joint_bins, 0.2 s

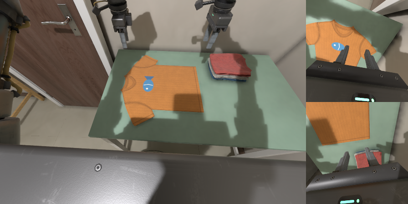R joints 121 11 -130 64 -74 42 -136, 638 -220 218, -1 0 -100, 100 7 -1, 48. L joints 120 3 -135 62 -66 46 60, 646 164 202, 0 0 -100, 100 6 0, 48. Torso joints 629. Base. Camera 118 3 529, 51 3 -86, 5 -100 0

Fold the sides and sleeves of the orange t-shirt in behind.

126 126 126 121 127 129 132 111 127 125 126 126 130 130 122 111 128 128 128 128
